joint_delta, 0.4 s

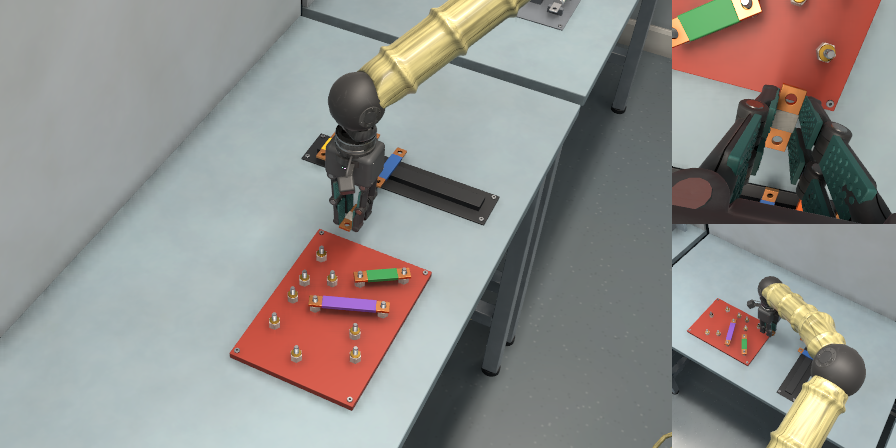R joints 107 0 52 74 -59 -62 -35, 811 167 84, -1 -1 -100, 100 9 -1, 21. Torso joints 708. Base. Camera 203 1202 1289, 37 -59 -72, -83 -55 3

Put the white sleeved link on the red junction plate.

R463403521374516462486491 B500500500
